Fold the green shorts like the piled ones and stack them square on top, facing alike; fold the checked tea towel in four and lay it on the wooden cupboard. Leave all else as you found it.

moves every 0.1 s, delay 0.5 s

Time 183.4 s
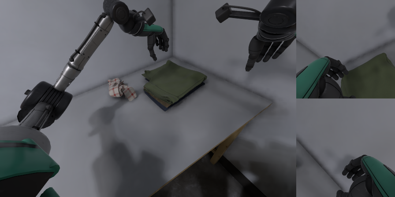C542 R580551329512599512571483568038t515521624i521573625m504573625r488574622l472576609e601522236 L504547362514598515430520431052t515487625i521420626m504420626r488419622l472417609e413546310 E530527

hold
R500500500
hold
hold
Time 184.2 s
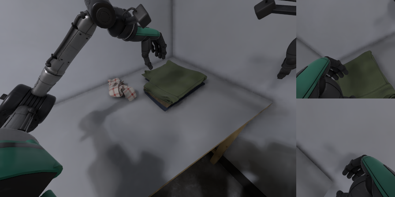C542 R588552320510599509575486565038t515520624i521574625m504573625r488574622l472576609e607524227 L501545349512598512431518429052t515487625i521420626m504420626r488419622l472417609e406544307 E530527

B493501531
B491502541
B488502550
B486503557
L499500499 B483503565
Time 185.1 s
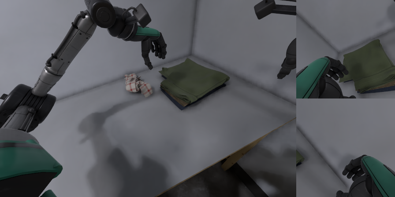C542 R588552320510599509575486565038t515520624i521574625m504573625r488574622l472576609e607524226 L501545349512598512431517429052t515487625i521420626m504420626r488419622l472417609e406544306 E530527

B480502585
B481502584
B482502582
B482501579
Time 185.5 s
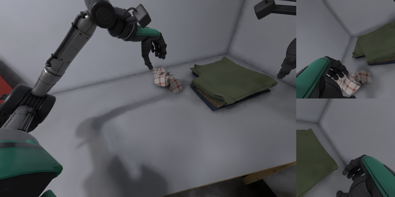C542 R588552320510599509575486565038t515520624i521574625m504573625r488574622l472576609e608524224 L501545348512598512431518429052t515487625i521420626m504420626r488419622l472417609e410544310 E530527

B483501575
B485501569
B487502561
B488501552
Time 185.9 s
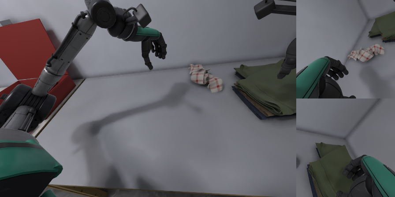C542 R588552320511599509575486565038t515520624i521574625m504573625r488574622l472576609e607524227 L501545349513598512431518429052t515487625i521420626m504420626r488419622l472417609e407544307 E530527

B490501543
B492501534
B495501523
B497500512
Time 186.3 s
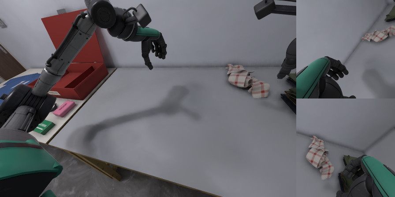C542 R588552320511599509575486565038t515520624i521574625m504573625r488574622l472576609e607524227 L501545349513598512431518429052t515487625i521420626m504420626r488419622l472417609e407544307 E530527

hold
hold
hold
hold
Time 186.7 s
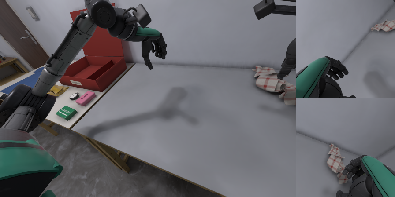C542 R588552320511599509575486565038t515520624i521574625m504573625r488574622l472576609e607524227 L501545349513598512431518429052t515487625i521420626m504420626r488419622l472417609e407544307 E530527

hold
E490499
E466497
E432495
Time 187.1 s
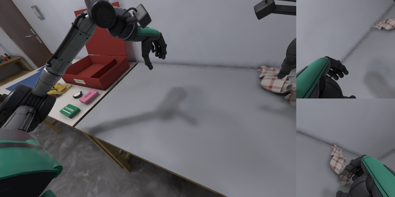C542 R588552320510599509575486565038t515520624i521574625m504573625r488574622l472576609e607524227 L501545348512598512431518429052t515487625i521420626m504420626r488419622l472417609e406544307 E530527

E400493
E382491
E382491
E401492
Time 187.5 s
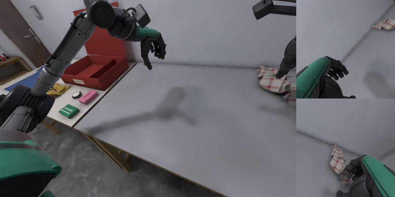C543 R585552323510599509573486567038t515520624i521574625m504573625r488574622l472576609e607524230 L497545348512598513434518427052t515487625i521420626m504420626r488419622l472417609e404544303 E528527

E435495
hold
hold
hold
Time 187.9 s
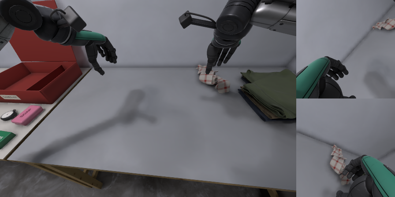C543 R539552349505599513539486591038t515520624i521574625m504573625r488574622l472576609e596524273 L448545337506598517469518407052t515487625i521420626m504420626r488419622l472417609e381544258 E503525

hold
hold
hold
R506501503499502500500
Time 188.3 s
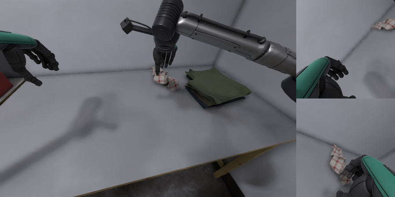C542 R512552355503599514519486597038t515520624i521574625m504573625r488574622l472576609e584524293 L426546323502598517489518402052t515487625i521420626m504420626r488419622l472417609e377544232 E490524

R512502507499503500500
R518505510498505501500
R522507513498506501500
R525510515497508501500
R526512517497509501500
R525514517497509501500
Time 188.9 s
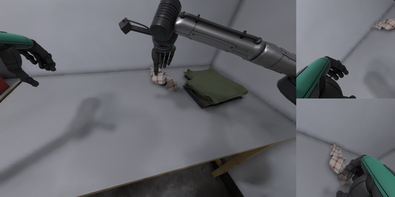C542 R514553356503599512521487597038t515520624i521574625m504573625r488574622l472576609e585525293 L425546323502598517490518402052t515487625i521420626m504420626r488419622l472417609e377544232 E490524

R523515516497508501500
R520517516497508501500e501503500
R519518516497508501500
R517520515498507501500
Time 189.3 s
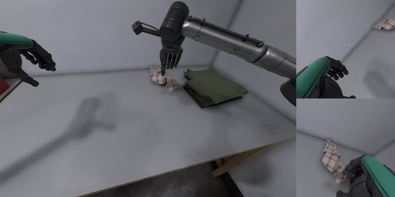C542 R523557362502600508531492595038t515520624i521574625m504573625r488574622l472576609e587527292 L425546323502598517490518402052t515487625i521420626m504420626r488419622l472417609e377544232 E490524

R515522515499505501500
R513523513499504500500
R510522512499504500500
R507519510499503500500
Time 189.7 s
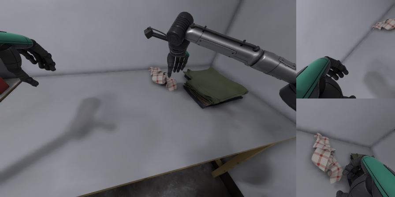C542 R532563368501600503542497591038t515520624i521574625m504573625r488574622l472576609e588528292 L425546323502598517490518402052t515487625i521420626m504420626r488419622l472417609e377544232 E490524

R505514507500502501500
R503507503500502500500
R502502501500501500500
R500500500
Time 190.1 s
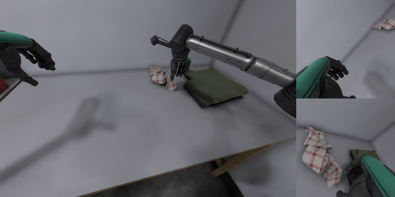C542 R537574374500600500549499587038t515520624i521574625m504573625r488574622l472576609e587532292 L425545323502598517490518402052t515487625i521420626m504420626r488419622l472417609e377544232 E490524

hold
hold
hold
R500503500500503500500t500502500i500499500r500499500l500498500
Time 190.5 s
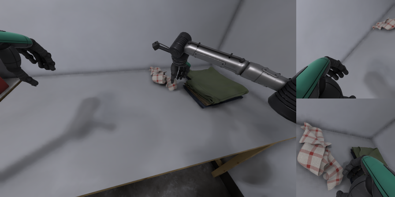C542 R538577376500600500550500587038t515520624i521574625m504573625r488574622l472576609e586534293 L425545323502598517490518402052t515487625i521420626m504420626r488419622l472417609e377544232 E490524

R500507500500506500500t501507499i500496500m500498500
R500511500500509500500t500502500i500499500m500499500
R500513500500510500500t500507499i500496499m500497499
R501516500501512500500t499497501i500501500m500500501e490503504
R500518500501512500500m500500501
R501517500500508500500
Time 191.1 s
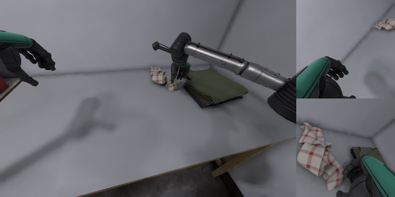C542 R538578376500600500552500585037t515521624i521573625m504573625r488573622l472575609e585535293 L425545323502598517490518402052t515487625i521420626m504420626r488419622l472417609e377544232 E490524

R500517500t500498500
R500513500
R500509500
R500504500
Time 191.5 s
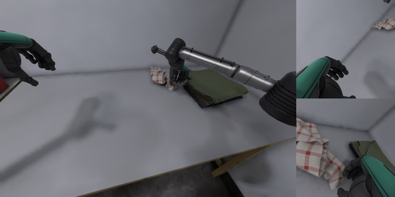C542 R538584376500600500565500576031t515525624i521571625m504571625r488573622l472574609e581536295 L425546323502598517490518402052t515487625i521420626m504420626r488419622l472417609e377544232 E490524

hold
hold
hold
hold
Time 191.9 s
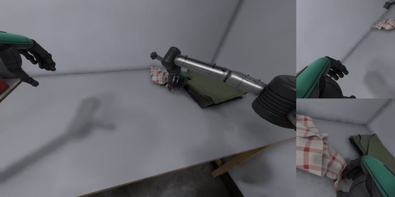C542 R538590376500600500568500573035t515522624i521572625m504572626r488573622l472574609e580539295 L425546323502598517490518402052t515487625i521420626m504420626r488419622l472417609e377544232 E490524

R501500499
R501502499
R500503500
R500503500
R500503500
R500503499m500500499
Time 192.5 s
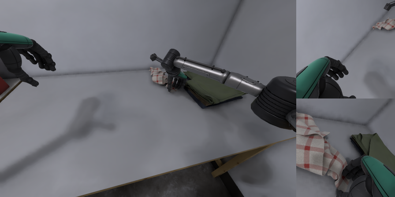C542 R538591376500600500568500573035t515522624i521572625m504572626r488573622l472574609e580539295 L425546323502598517490518402052t515487625i521420626m504420626r488419622l472417609e377544232 E490524

Ri501500500
hold
R500503500
hold
